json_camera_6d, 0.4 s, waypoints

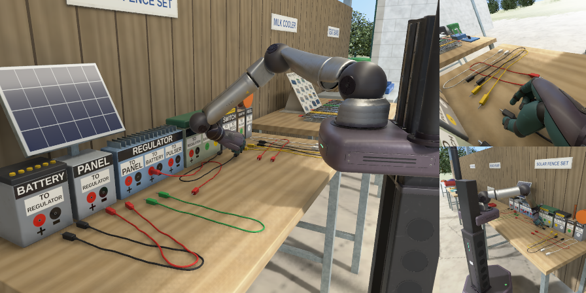R 63 3 1388, 10 47 88, 99 3 -12, 15, tips 15 26 124, 15 68 125, 7 43 74, -10 41 66, -21 39 59. Base. Camera 425, 0 -96 -27
{"arm": {"position": [0.063, 0.003, 1.388], "rotation": [0.082, -0.882, 0.464, 0.992, 0.026, -0.125], "gripper": 0.015, "thumb": [0.015, 0.026, 0.124], "index": [0.015, 0.068, 0.125], "middle": [0.007, 0.043, 0.074], "ring": [-0.010, 0.041, 0.066], "little": [-0.021, 0.039, 0.059]}, "base": [0.000, 0.000, 0.000]}

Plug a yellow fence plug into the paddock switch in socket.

{"arm": {"position": [0.063, 0.024, 1.400], "rotation": [0.093, -0.898, 0.430, 0.990, 0.036, -0.139], "gripper": 0.015, "thumb": [0.015, 0.025, 0.124], "index": [0.015, 0.068, 0.125], "middle": [0.006, 0.044, 0.075], "ring": [-0.010, 0.041, 0.066], "little": [-0.021, 0.039, 0.059]}, "base": [0.000, 0.000, 0.000]}
